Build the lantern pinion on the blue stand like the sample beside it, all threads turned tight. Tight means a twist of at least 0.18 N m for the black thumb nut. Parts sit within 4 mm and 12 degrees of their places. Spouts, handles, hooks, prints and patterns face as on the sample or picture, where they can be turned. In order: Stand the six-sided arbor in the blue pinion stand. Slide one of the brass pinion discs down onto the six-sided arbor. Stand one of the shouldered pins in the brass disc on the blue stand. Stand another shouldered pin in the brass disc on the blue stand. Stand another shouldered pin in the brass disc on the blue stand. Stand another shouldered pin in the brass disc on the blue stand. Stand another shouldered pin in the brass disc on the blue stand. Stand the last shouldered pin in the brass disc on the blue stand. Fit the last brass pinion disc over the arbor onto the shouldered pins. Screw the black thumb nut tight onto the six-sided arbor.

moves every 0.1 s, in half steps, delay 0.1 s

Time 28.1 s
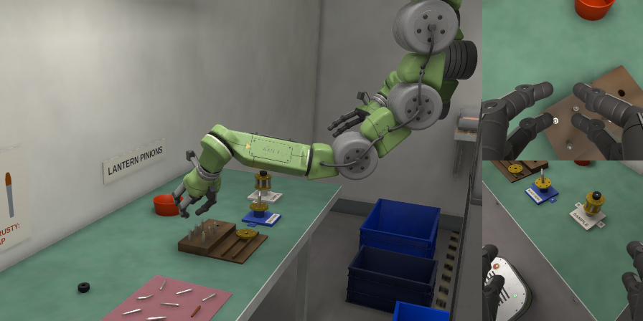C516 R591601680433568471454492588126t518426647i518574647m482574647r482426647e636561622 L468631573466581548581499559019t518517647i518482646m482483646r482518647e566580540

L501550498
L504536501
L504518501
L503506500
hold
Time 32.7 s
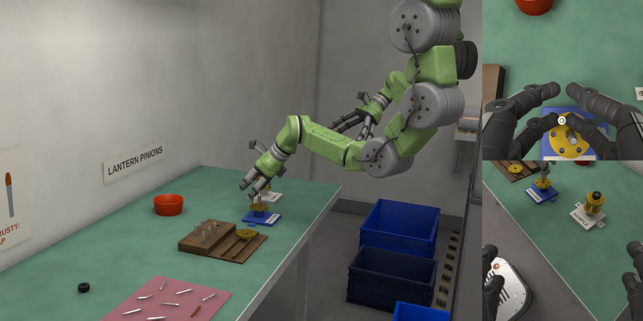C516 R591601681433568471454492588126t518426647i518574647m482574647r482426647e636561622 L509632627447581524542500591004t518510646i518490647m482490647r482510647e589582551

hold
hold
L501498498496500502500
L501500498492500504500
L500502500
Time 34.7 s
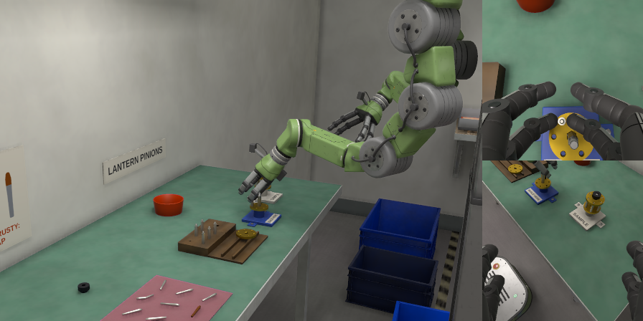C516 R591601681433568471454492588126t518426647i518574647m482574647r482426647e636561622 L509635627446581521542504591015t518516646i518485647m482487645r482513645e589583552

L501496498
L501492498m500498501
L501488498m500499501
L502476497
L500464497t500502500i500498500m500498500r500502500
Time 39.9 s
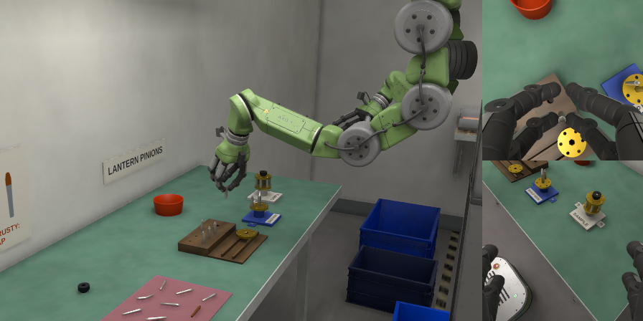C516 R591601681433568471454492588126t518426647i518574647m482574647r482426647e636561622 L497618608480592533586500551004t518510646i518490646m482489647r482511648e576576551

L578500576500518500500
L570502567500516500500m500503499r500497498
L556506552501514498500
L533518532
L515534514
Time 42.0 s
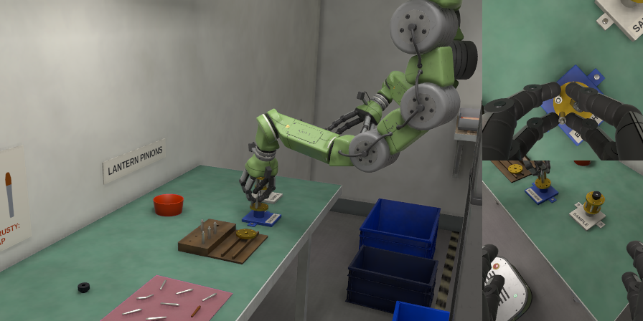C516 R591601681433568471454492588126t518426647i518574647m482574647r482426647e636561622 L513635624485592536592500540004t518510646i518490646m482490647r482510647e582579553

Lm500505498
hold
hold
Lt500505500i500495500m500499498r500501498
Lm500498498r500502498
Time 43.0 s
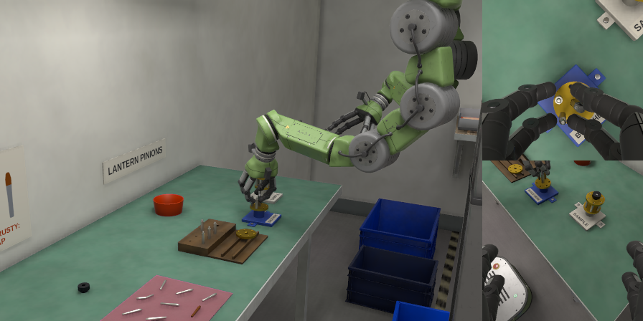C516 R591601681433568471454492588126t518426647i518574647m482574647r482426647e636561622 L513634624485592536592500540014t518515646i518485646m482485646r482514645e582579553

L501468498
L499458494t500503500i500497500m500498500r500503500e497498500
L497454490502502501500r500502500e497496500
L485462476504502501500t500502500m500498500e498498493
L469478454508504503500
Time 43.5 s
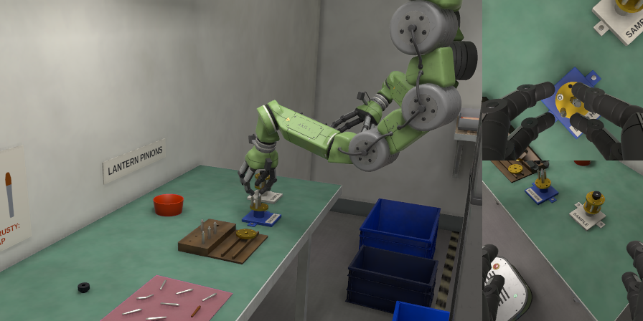C516 R591601681432568471454492588126t518426647i518574647m482574647r482426647e636561622 L512625623484592537592500539018t518517646i518483646m482484646r482517646e582578552

L453492433514504505500
L442498417517504508500
L437500411518504506500
L437498408518504506500
L435500409517504508500
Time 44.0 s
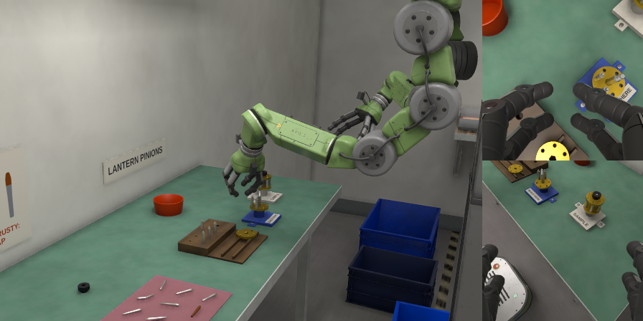C516 R591601680432568471454492588126t518426647i518574647m482574647r482426647e636561622 L498624604482585549594499535019t518518646i518482646m482483646r482517646e580580545

L439506415517504508500
L449520427515504506500
L463536445511502506500
L481550468505502504500
L494556488
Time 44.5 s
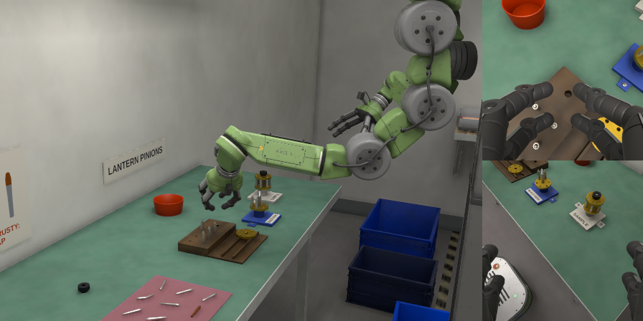C516 R591601680433568471454492588126t518426647i518574647m482574647r482426647e636561622 L485631586480577561595499532019t518518646i518482646m482483647r482517646e574581541

L500550497
L503534500
L503520500
hold
hold
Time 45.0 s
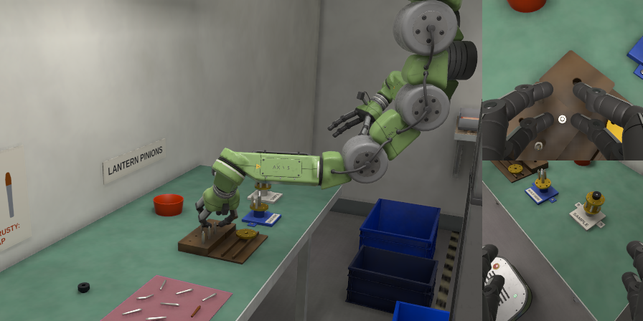C516 R591601680433568471454492588126t518426647i518574647m482574647r482426647e636561622 L484639585480577561595500531019t518518646i518482646m482483647r482517646e573582541

hold
Lt500495500i500504500m500505500r500496500
hold
Lm500505500r500496500
Lt500496500i500504500m500504500r500496500
Li500504500r500496500
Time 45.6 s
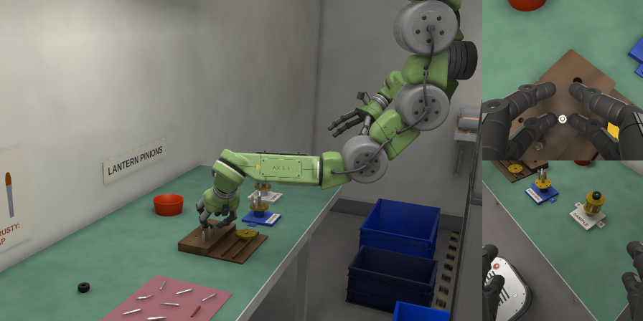C516 R591601680433568471454492588126t518426647i518574647m482574647r482426647e636561622 L484639585480577561595500532010t518512646i518486646m482488647r482513646e573582541

Lt500499500i500500501m500501500r500499500
Lt500497499i500504499m500505498r500496499
Lt500498499r500496498
L503492500t500497499i500504498m500506498r500495498
L503480500
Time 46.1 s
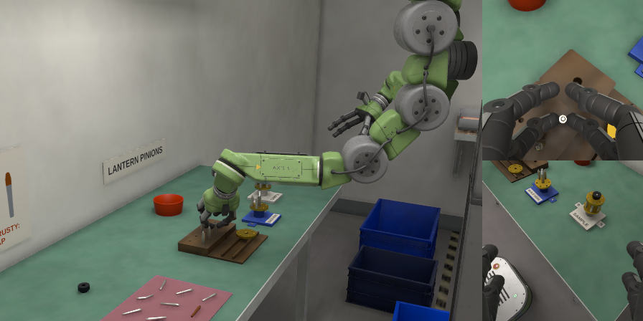C516 R591601680433568471454492588126t518426647i518574647m482574647r482426647e636561622 L484639585480577561595500532002t518509646i518491645m482490646r482511646e574582541

L502458501
L502436501
L505424506
L513422520
L526436542500504500500
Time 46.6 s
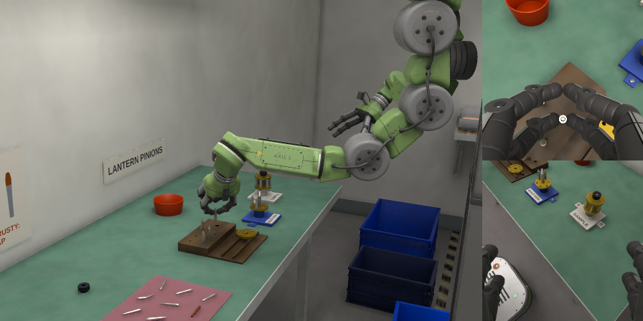C516 R591601680433568471454492588126t518426647i518574647m482574647r482426647e636561622 L485623587479577561595500532000t518508645i518492645m482490646r482511646e575579541

L541458565500506500500
L551480583501508498500
L555492591501508498500
L556498592500508500500
L557498590502508501500
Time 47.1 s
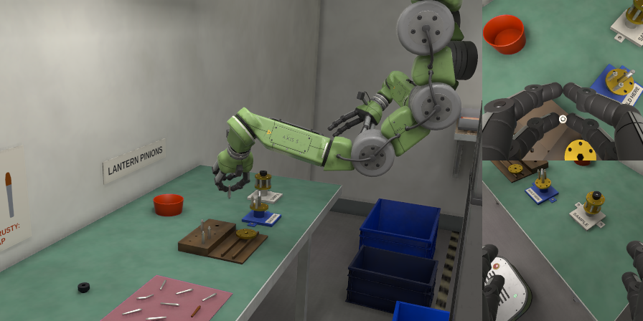C516 R591601681433568471454492588126t518426647i518574647m482574647r482426647e636561622 L496617606483577561596500527000t518508645i518492645m482490646r482511646e580579545

L557498590502508501500
L557498590503508500500
L552500581501506498500
L542504564500506500500
L528514543
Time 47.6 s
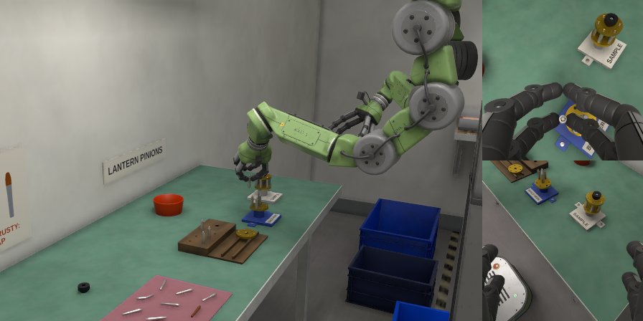C516 R591601681433568471454492588126t518426647i518574647m482574647r482426647e636561622 L511618631487577562598500520000t518508645i518492645m482490646r482511646e583579549

L514528521
L506542505
L502552497
L501548496
L502536497
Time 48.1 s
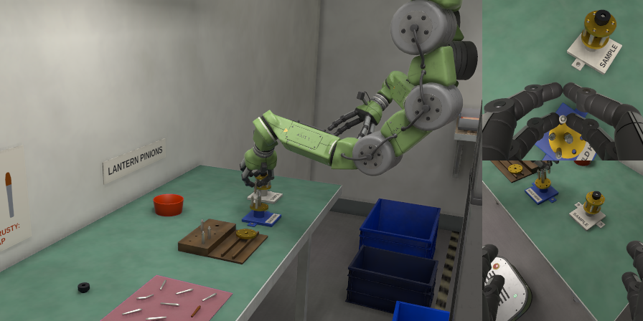C516 R591601681433568471454492588126t518426647i518574647m482574647r482426647e636561622 L513628633488577562598500519000t518508645i518492645m482490646r482511646e583581549

L501518498
hold
hold
hold
L502500497
L501504496
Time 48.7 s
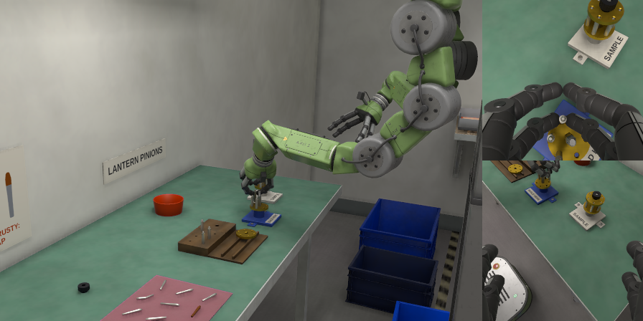C516 R591601681433568471454492588126t518426647i518574647m482574647r482426647e636561622 L513631633487577563598500519000t518508645i518492645m482490646r482511646e584582549

L501508496
L501510498
L501508498
L501506498
L501504498
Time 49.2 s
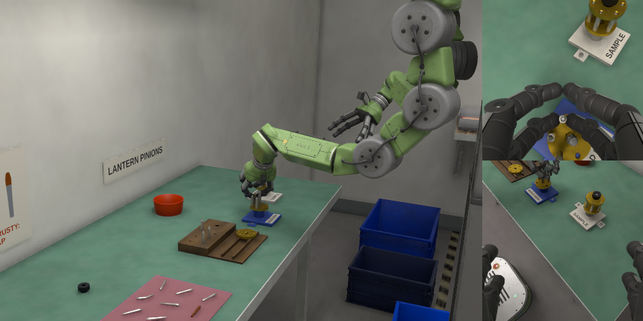C516 R591601681433568471454492588126t518426647i518574647m482574647r482426647e636561622 L513634633488577563598500519000t518508645i518492645m482490646r482511646e583582549

hold
hold
hold
hold
Lt500502500i500499501m500502499r500498499
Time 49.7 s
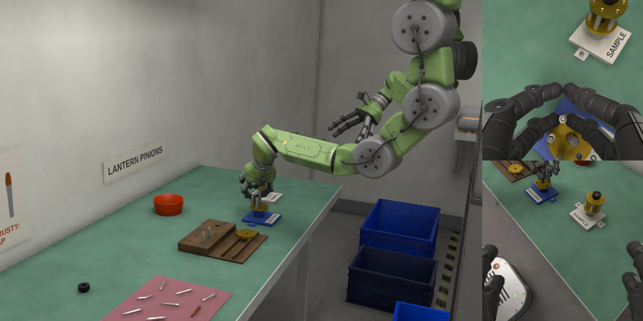C516 R591601681433568471454492588126t518426647i518574647m482574647r482426647e636561622 L513634633487577563598500519000t518508645i518492645m482490646r482511646e583582549

Lt500505501i500495502m500498500r500502500
Lt500508501i500493501m500494500r500504500
Li500494501m500494500r500504500
hold
hold
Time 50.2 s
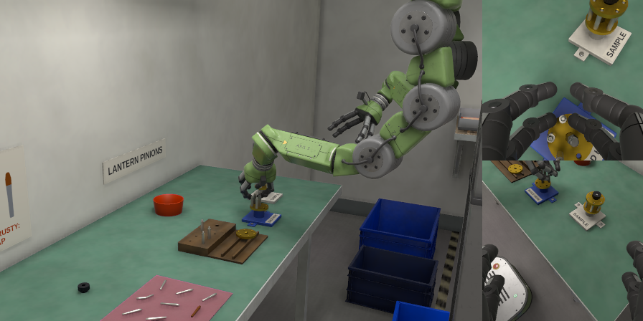C516 R591601681433568471454492588126t518426647i518574647m482574647r482426647e636561622 L513634633488577563598500519014t518515646i518485646m482485646r482515646e583582549

L501494498
L501486498
L501474498
L502464497t500502500i500498500m500499500r500502500
L499456494500502500500
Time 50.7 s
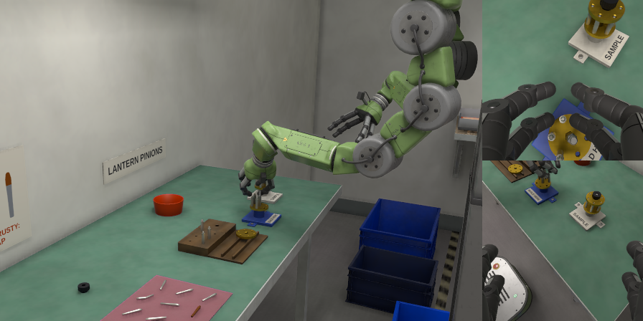C516 R591601681433568471454492588126t518426647i518574647m482574647r482426647e636561622 L513629633488577563598500519016t518517646i518484646m482484646r482516646e584581549

L493454490500504500500i500498500
L478468473500506500500m500499500
L462486454498510499500
L446498435497516500500
L434498421497518500500
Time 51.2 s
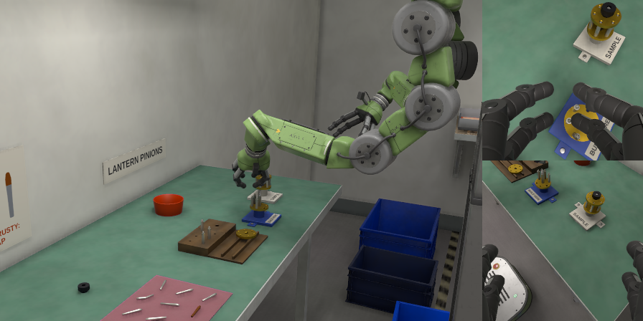C516 R591601681432568471454492588126t518426647i518574647m482574647r482426647e636561622 L504623622493578563600501510019t518518646i518483646m482483646r482517646e578579549

L431500416496520499500
L431498416496520499500
L431498419494520501500
L432500417494518501500
L434504421494518501500
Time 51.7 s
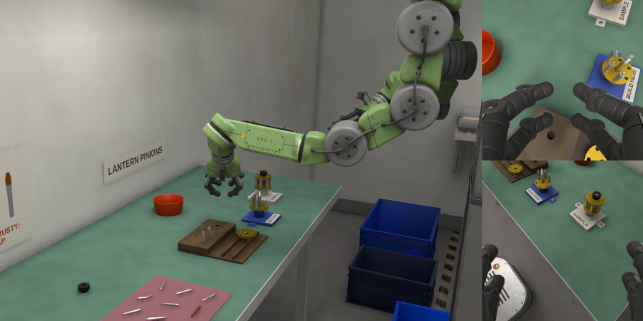C516 R591601681432568471454492588126t518426647i518574647m482574647r482426647e636561622 L487624602504580560600500494019t518518646i518483646m482482646r482517646e560573547

L439512427496516499500
L456528445497512500500
L474544465497508500500
L489554484
L498552496
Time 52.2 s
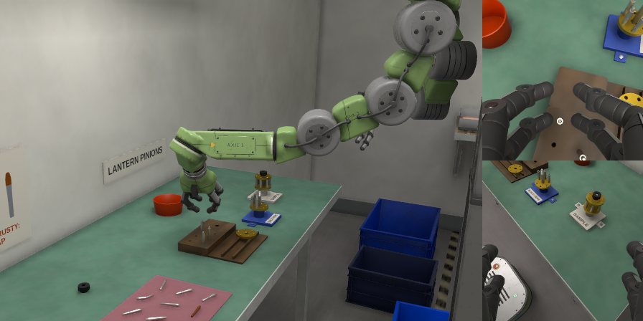C516 R591601680433568471454492588126t518426647i518574647m482574647r482426647e636561622 L477634590511581558599499483019t518518646i518483646m482482646r482517646e545567545

L503542500
L503526500
L503512500
hold
hold
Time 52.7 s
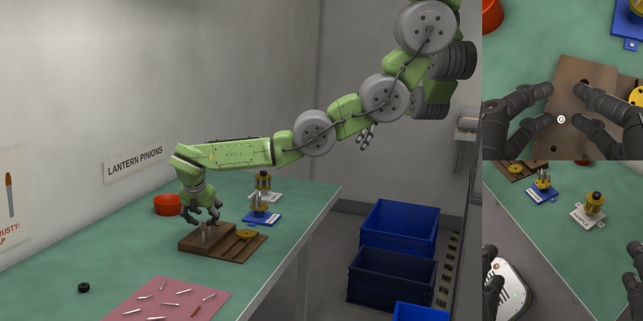C516 R591601680433568471454492588126t518426647i518574647m482574647r482426647e636561622 L477639590510581558599499484019t518518646i518483646m482482646r482517646e545568545

L500496500
hold
Lt500496500i500505500m500505500r500496500
L502498501
Lt500496500r500496500
Lt500496500i500505500m500505500r500496500
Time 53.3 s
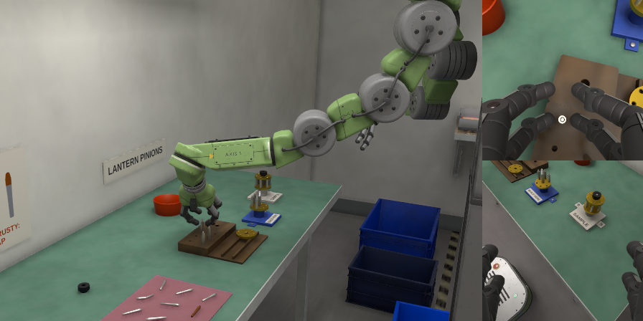C516 R591601680433568471454492588126t518426647i518574647m482574647r482426647e636561622 L476639590510581558599500484012t518514646i518486647m482486647r482514646e544568545

Lt500499500i500501500m500501500r500499500
Lt500497499i500505498m500505498r500495498
Lt500498500i500501500m500502500r500498500
Li500503499m500503499r500497499
Lt500498500i500503499m500504499r500496499
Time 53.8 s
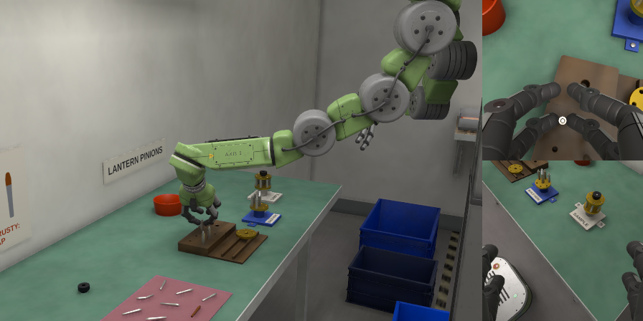C516 R591601680433568471454492588126t518426647i518574647m482574647r482426647e636561622 L476639590510581558599500484004t518510646i518491646m482489646r482512646e544568545

Lt500498499i500504498m500505498r500495498
L503492500t500498499i500504499m500505498
L503478500i500502500
L503454500
L503432500
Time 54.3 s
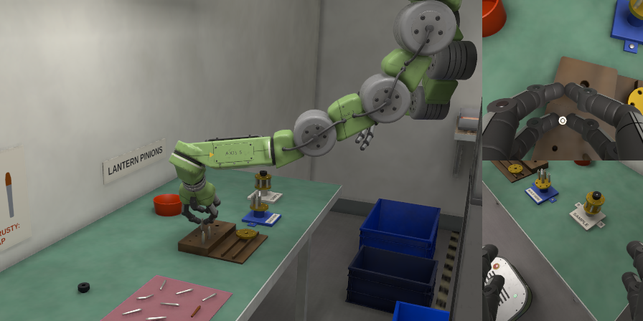C516 R591601680433568471454492588126t518426647i518574647m482574647r482426647e636561622 L476636590510581558599500484000t518509645i518494645m482490646r482511646e546568545

L510420507500504500500
L523422522500510500500
L543438542500518500500
L563464562500528500500
L575484576501534498500
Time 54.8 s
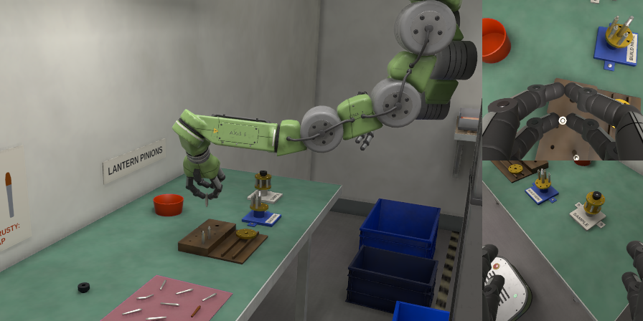C516 R591601680433568471454492588126t518426647i518574647m482574647r482426647e636561622 L485618598516581556596501472000t518509645i518494645m482490646r482511646e551566548

L582496581501536498500
L582498581501536498500
L583500579501536498500
L582498581501534498500
L583500579500534500500
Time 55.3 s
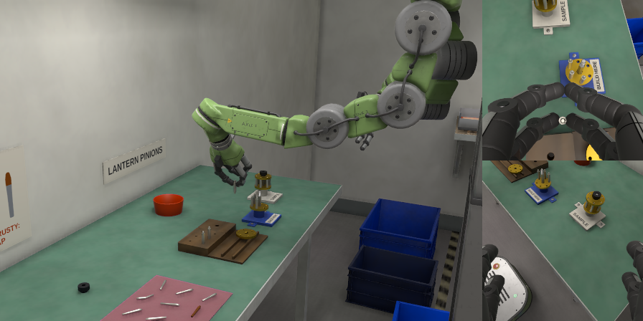C516 R591601681433568471454492588126t518426647i518574647m482574647r482426647e636561622 L506617619533581548583500444000t518509645i518494645m482490646r482511646e556565558

L575500573500532500500
L565500563501528498500
L547510545501520498500
L526526522501512498500
L511542506
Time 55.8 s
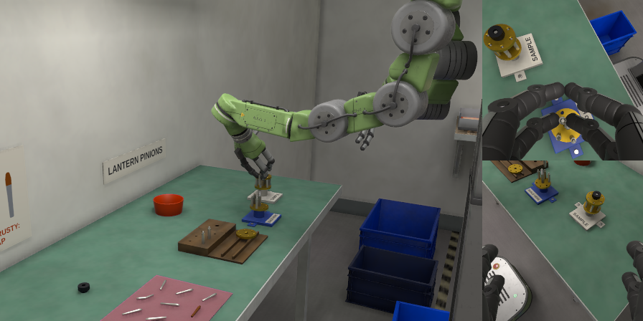C516 R591601681433568471454492588126t518426647i518574647m482574647r482426647e636561622 L520619633543581540569500428000t518509645i518494645m482490646r482511646e558565566

L503552500
L501552498
L500536497
L501520496500500503500
L501506498
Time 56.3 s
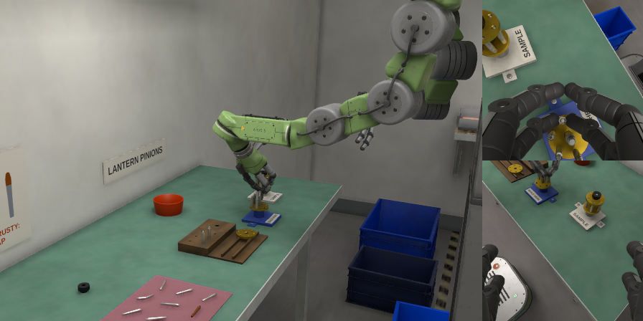C516 R591601681433568471454492588126t518426647i518574647m482574647r482426647e636561622 L521631634544581540568499427000t518509645i518494645m482490646r482511646e557568566

hold
L501498498
hold
L501500498
L501502498
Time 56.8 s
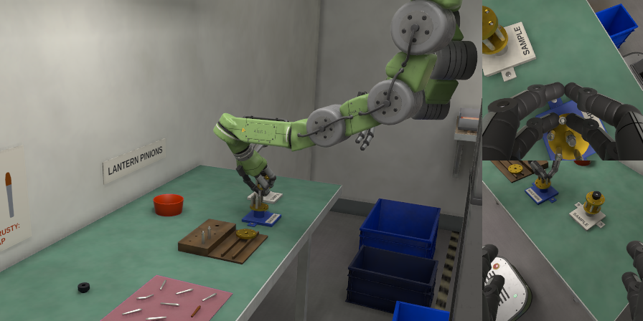C516 R591601681433568471454492588126t518426647i518574647m482574647r482426647e636561622 L521632634543581540568500427000t518509645i518494645m482490646r482511646e557568566

L501506498
L501508498
L501510498
L502508497
L502506497
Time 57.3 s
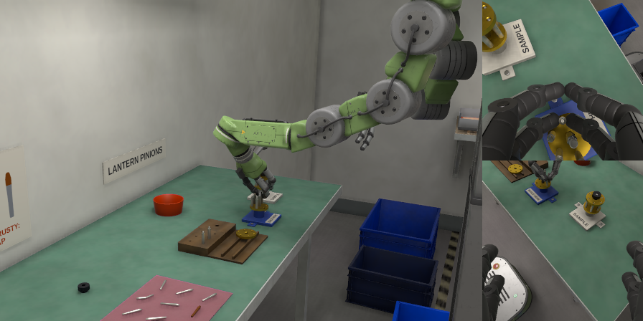C516 R591601681433568471454492588126t518426647i518574647m482574647r482426647e636561622 L521634634543581540568500427000t518509645i518494645m482490646r482511646e557568566

hold
Lr500496499
hold
hold
Lt500500499m500504499
Lt500503501i500496501m500500499r500500499
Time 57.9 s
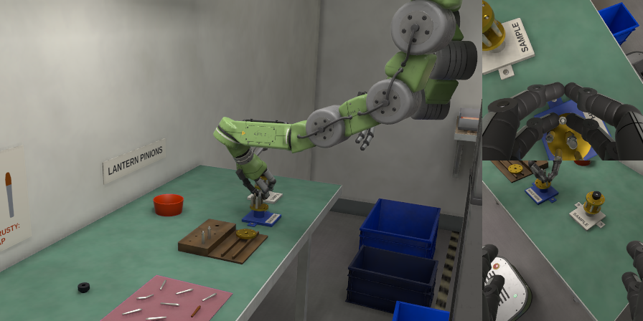C516 R591601681433568471454492588126t518426647i518574647m482574647r482426647e636561622 L521634634543581540568500427000t518509645i518494645m482490646r482511646e557568566

Lt500506501i500492501m500496500r500503500
Lt500506501i500491501m500494500r500505500
Li500493501m500494501r500505501
Lm500497501r500503501
L501496498
L501490498
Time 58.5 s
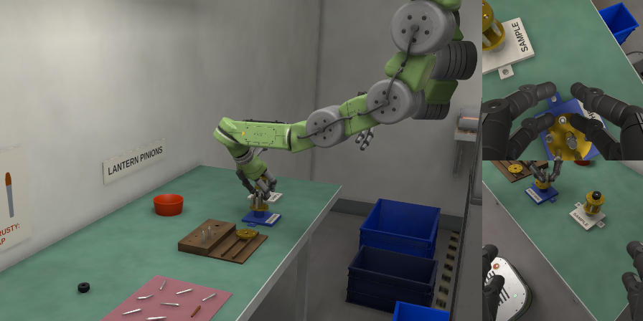C516 R591601681433568471454492588126t518426647i518574647m482574647r482426647e636561622 L521634633543581540568500427014t518515646i518485646m482484647r482516647e557568566

L501480498
L503468500
L500458497500498500500t500502500i500498500m500498500r500501500
L496452492
L488462476500490500500
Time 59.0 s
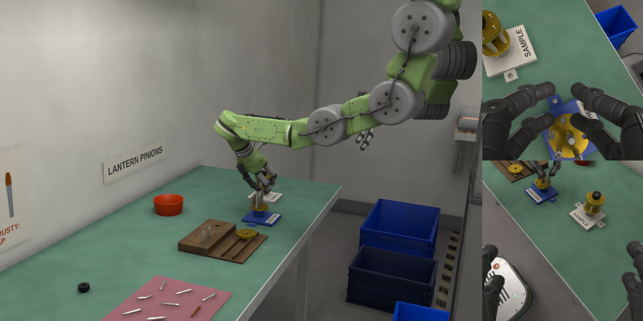C516 R591601681433568471454492588126t518426647i518574647m482574647r482426647e636561622 L521627633542581540569500427016t518516646i518484647m482483647r482517647e558567565

L473480455498480499500
L459494435498472499500
L449498422497466500500
L445500417497462500500
L443500415496460502500
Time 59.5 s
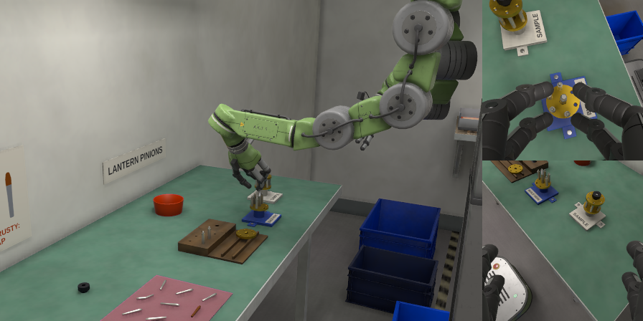C516 R591601681432568471454492588126t518426647i518574647m482574647r482426647e636561622 L511623619532582547583499445018t518517646i518483647m482482647r482517647e561568555

L442500414496460502500
L443498415496460502500
L445500414496462502500
L445500414496462502500e503510470
L445500417498462503500
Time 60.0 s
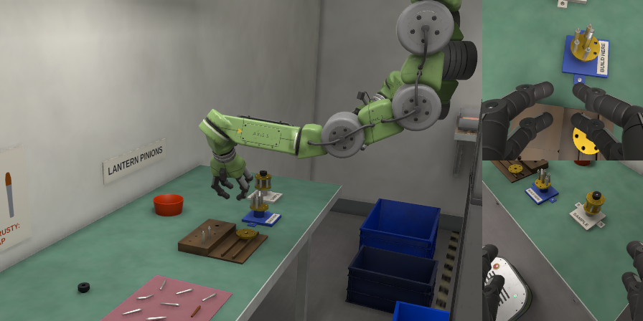C516 R591601681432568471454492588126t518426647i518574647m482574647r482426647e636561622 L495624597513584553598499478018t518517646i518483647m482482647r482517647e562570546

L445504419496462502500
L453516430497466500500
L467536448497474500500
L481552468499486502500
L492558487499494502500
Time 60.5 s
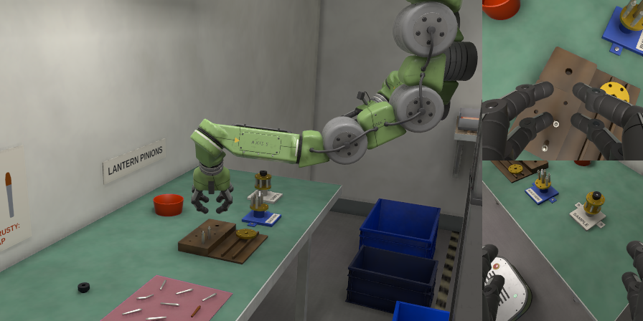C516 R591601680433568471454492588126t518426647i518574647m482574647r482426647e636562622 L482631578497585553600499507018t518517646i518483647m482482647r482517647e561572541

L500552497
L503538500
L502520501
hold
hold
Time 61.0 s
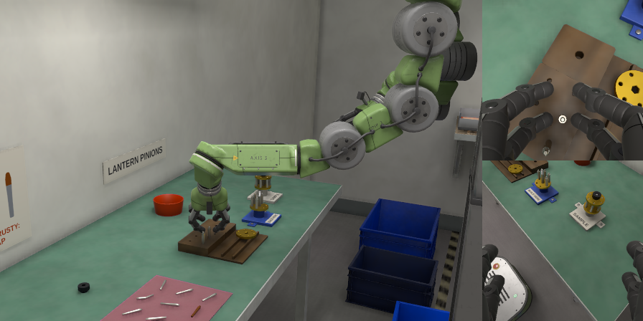C516 R591601680433568471454492588126t518426647i518574647m482574647r482426647e636562622 L481639578496585553600500508018t518517646i518483647m482482647r482517647e560574541

hold
L503500500
Lt500498500i500503500m500503500r500496500
Lt500496500i500505500m500506500r500494500
Lt500496500
Lt500496501i500505500m500506500r500495500
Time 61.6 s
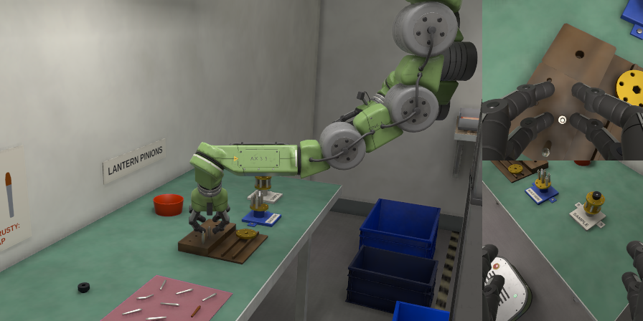C516 R591601680433568471454492588126t518426647i518574647m482574647r482426647e636562622 L481640578496585553600500508011t518514646i518486647m482486647r482513647e560574541

Lt500498500i500501499m500501499r500499499
Lt500497499i500506498m500506498r500494498
L503496500t500497498r500494497
L503482500i500505499m500506498r500494498
L503466500
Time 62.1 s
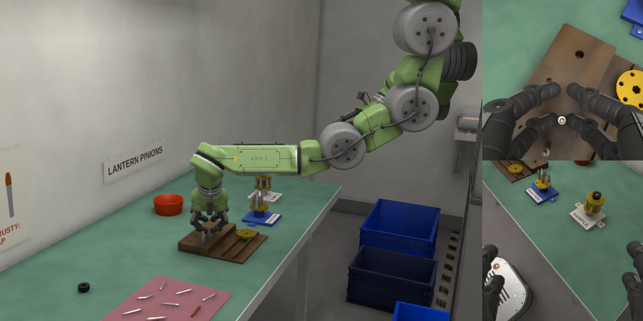C516 R591601680433568471454492588126t518426647i518574647m482574647r482426647e636562622 L482638578496585553600499508001t518510645i518493645m482489646r482510646e560574541

L500440500
L505422504500498500500
L516418519500494500500
L531428538500486500500
L551452563500476500500
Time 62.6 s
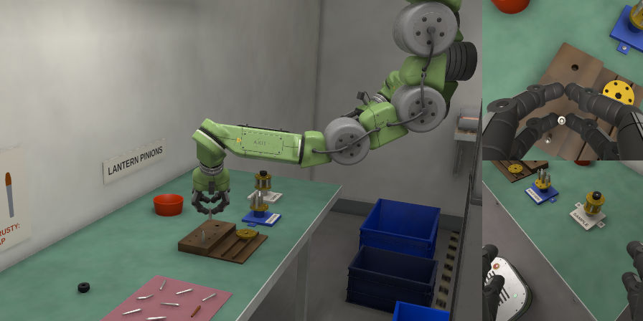C516 R591601680433568471454492588126t518426647i518574647m482574647r482426647e636562622 L484621582493585552599500513000t518509645i518494645m482489646r482510646e566571542

L565478581500468500500
L572494591500466500500
L572498594501464498500
L572498594503464500500
L573500592502464501500
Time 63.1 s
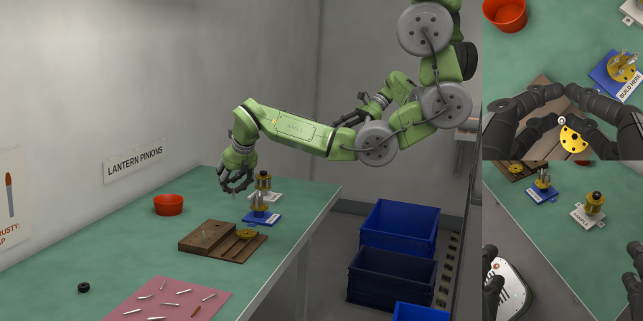C516 R591601681433568471454492588126t518426647i518574647m482574647r482426647e636562622 L500618603479585548591500541000t518509645i518494645m482489646r482510646e586574544

L573500589502464501500
L571500588503464500500
L565498581503468500500
L553504567500474500500
L535518541500484500500
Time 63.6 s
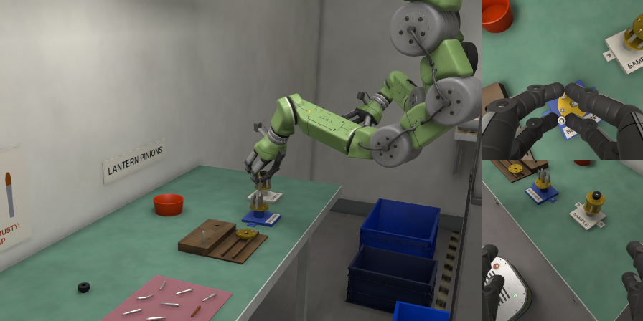C516 R591601681433568471454492588126t518426647i518574647m482574647r482426647e636562622 L518618627464585538573501568000t518509645i518494645m482489646r482510646e592574546

L516534519501492498500
L506550505
L501556498
L501548496
L501530498
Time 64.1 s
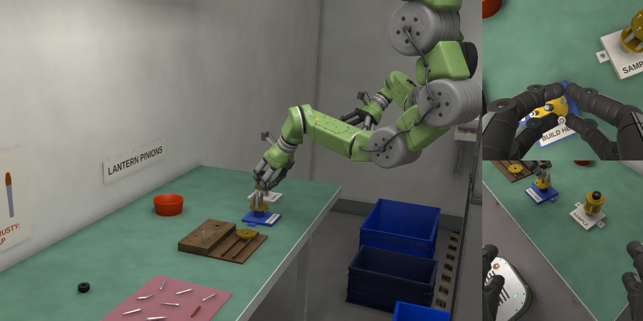C516 R591601681433568471454492588126t518426647i518574647m482574647r482426647e636562622 L520630629463585537571500571000t518509645i518494645m482489646r482510646e592576546

L503514500
L501502498
hold
hold
L501502498
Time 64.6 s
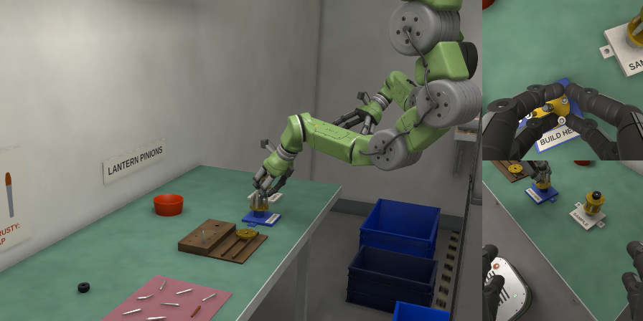C516 R591601681432568471454492588126t518426647i518574647m482574647r482426647e636562622 L520632629463585537571500570000t518509645i518494645m482489646r482510646e592577546

L501504498
L500508500
L500510500
L501510498
L501506498
